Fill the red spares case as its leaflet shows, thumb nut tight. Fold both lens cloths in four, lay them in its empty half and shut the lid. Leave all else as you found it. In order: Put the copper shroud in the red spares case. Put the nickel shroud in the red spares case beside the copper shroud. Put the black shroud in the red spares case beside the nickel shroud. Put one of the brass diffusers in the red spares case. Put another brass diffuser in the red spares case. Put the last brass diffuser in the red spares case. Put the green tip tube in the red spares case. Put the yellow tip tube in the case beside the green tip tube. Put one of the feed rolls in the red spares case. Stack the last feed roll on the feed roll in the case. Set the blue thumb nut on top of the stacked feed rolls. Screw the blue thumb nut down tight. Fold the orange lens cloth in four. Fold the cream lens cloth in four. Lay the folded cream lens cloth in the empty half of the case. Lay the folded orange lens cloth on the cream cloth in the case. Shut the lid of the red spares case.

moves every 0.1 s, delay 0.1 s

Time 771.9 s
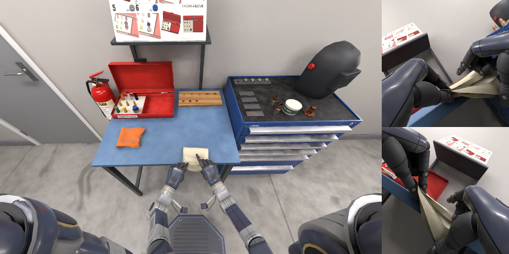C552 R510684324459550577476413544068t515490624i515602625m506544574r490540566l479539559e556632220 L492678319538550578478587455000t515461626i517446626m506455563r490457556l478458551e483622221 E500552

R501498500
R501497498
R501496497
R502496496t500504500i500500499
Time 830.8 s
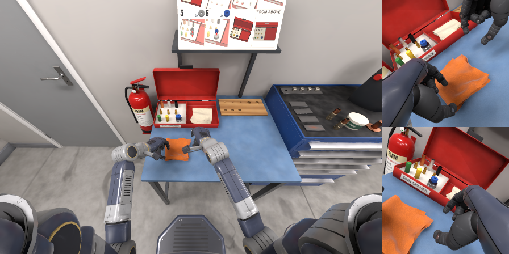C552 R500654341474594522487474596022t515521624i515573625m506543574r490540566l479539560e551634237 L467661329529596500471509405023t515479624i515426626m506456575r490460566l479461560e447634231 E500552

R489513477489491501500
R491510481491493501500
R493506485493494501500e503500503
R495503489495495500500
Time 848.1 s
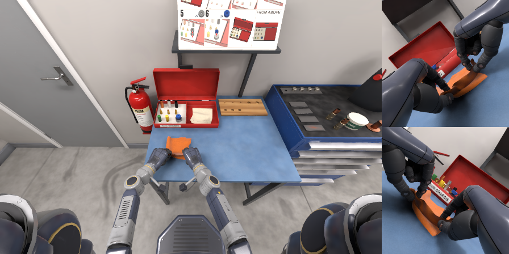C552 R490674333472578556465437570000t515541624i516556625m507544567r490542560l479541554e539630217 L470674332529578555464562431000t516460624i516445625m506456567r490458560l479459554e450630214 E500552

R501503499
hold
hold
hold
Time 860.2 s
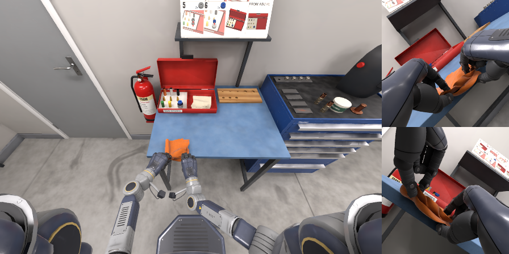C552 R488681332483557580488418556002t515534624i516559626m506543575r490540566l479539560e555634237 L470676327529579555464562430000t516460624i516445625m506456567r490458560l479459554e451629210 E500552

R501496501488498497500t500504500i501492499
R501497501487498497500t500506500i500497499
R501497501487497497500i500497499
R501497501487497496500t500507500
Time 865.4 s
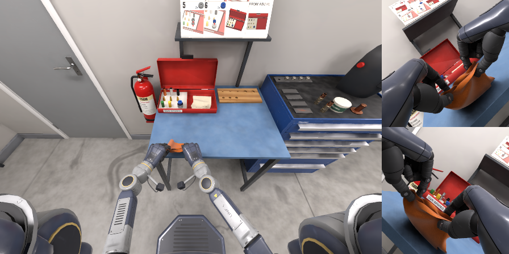C552 R489660335470571563470430565000t516540625i516556626m506545563r490543556l478542551e556632221 L470659332531572562468570436000t516460624i516445625m506456567r490458560l479459554e451629210 E500552

R501486505502499501500 L501484504503500499500
R502486506502499502500 L501484504503501499500
R501486505503499502500 L501484504503501499500
R501486505503499501500 L501483505502501499500
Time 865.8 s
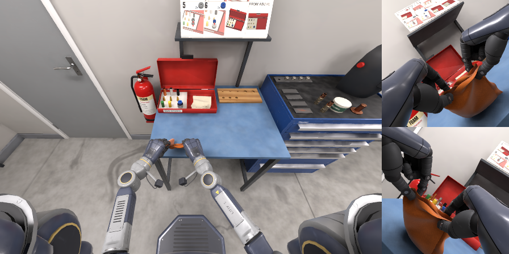C552 R490654338468569565470427562000t516541625i516556626m506545563r490543556l478542551e556633223 L470652335534568565469573439000t516460624i516445625m506456567r490458560l479459554e451629211 E500552

R504485508 L504483508502500499500
R507485511501500501500 L507484511
R508485513501500501500e490502504 L508484512
R508485513e487502504 L508483513501500499500
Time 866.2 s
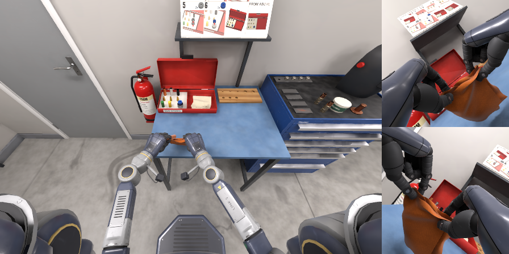C552 R492647343466566567471425560000t516541625i516556626m506545563r490543556l478542551e554633225 L473644340534567566469575441000t516460624i516445625m506456567r490458560l479459554e449631216 E500552

R508484513501500500500e490501505 L508484513
R507484512501500500500 L508483512
R508485512 L508483512501500500500
R509485512501500501500 L508484512
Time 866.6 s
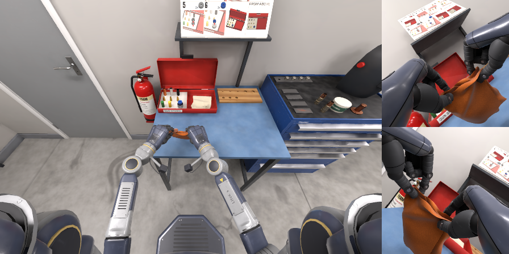C552 R495641348466566567471425559000t516541625i516556626m506545563r490543556l478542551e551634227 L476638345535566567470575441000t516460624i516445625m506456567r490458560l479459554e448632220 E500552

R509484512 L508484513501500500500
R508485512 L508483513
R508485512501500500500 L508484512501500499500
R507486511 L507485511
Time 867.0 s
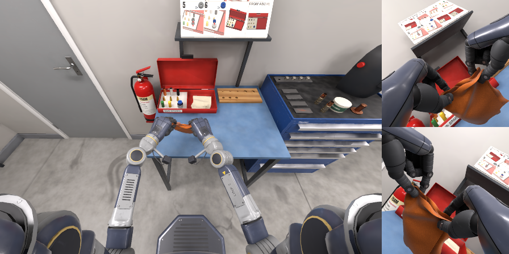C552 R499634354466565568471424558000t516541625i516556626m506545563r490543556l478542551e553634234 L479630352535565568470576443000t516460624i516445625m506456567r490458560l479459554e446634229 E500552

R505491507 L504490506
hold
L500499499
R500499498
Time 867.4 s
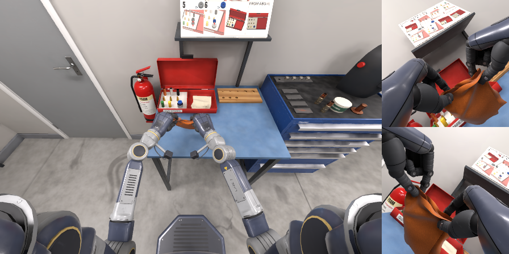C552 R500632356466565568471424558000t516541625i516556626m506545563r490543556l478542551e553634236 L480627354536565568470576443000t516460624i516445625m506456567r490458560l479459554e446634231 E500552

hold
hold
hold
R500499499
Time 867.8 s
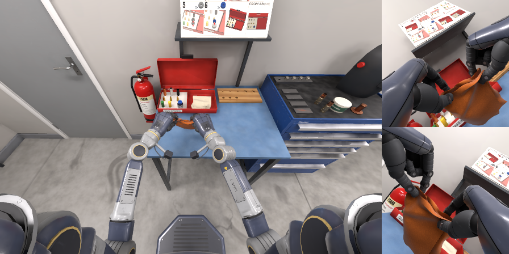C552 R500632356466565568471424558000t516541625i516556626m506545563r490543556l478542551e553634236 L480627354536564568470576443000t516460624i516445625m506456567r490458560l479459554e446634231 E500552

hold
hold
hold
hold
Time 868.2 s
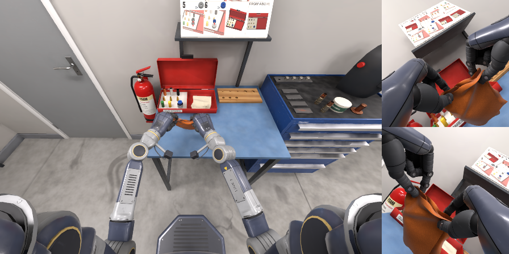C552 R500632356466564568471424558000t516541625i516556626m506545563r490543556l478542551e553634236 L480627354536564568470576443000t516460624i516445625m506456567r490458560l479459554e446634231 E500552

hold
B505498500
B514495500
B525492499
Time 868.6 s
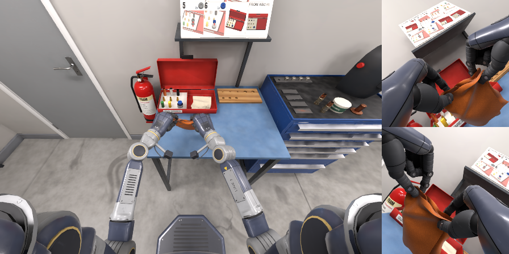C552 R500632357466564569471423557000t516541625i516556626m506545563r490543556l478542551e554635237 L481627355536564568471577443000t516460624i516445625m506456567r490458560l479459554e446634232 E500552

B533489498
B541486498
L502501502 B547484499
B552483499
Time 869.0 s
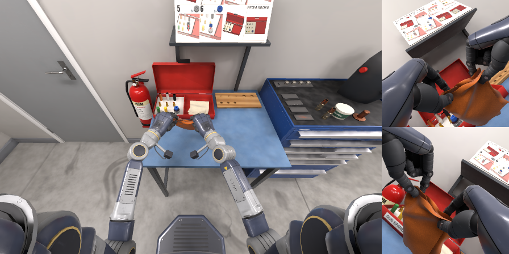C552 R500632357466564568471424558000t516541625i516556626m506545563r490543556l478542551e554634237 L480627354536564568470576443000t516460624i516445625m506456567r490458560l479459554e446634232 E500552

B555482498
B557481498
B557481498
B555482498
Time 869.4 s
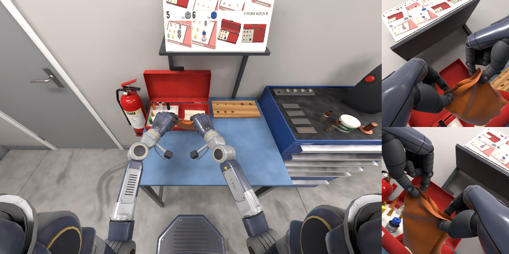C552 R500632356466565568471424558000t516541625i516556626m506545563r490543556l478542551e554634236 L481628354536565568470576443000t516460624i516445625m506456567r490458560l479459554e446634231 E500552

B552483498
B547484498
B540486499
B532489499
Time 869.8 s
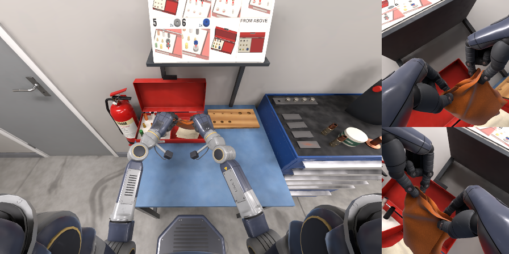C552 R500632356466565568471424558000t516541625i516556626m506545563r490543556l478542551e552634233 L480628353536565568470576443000t516460624i516445625m506456567r490458560l479459554e445634228 E500552

B524493499
B515496499
hold
hold
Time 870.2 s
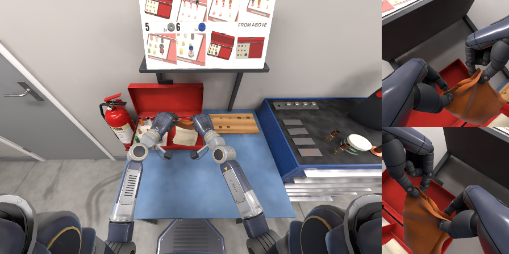C552 R500632355466565568471424558000t516541625i516556626m506545563r490543556l478542551e553634234 L480628353535565568470576443000t516460624i516445625m506456567r490458560l479459554e446634229 E500552

hold
hold
hold
hold
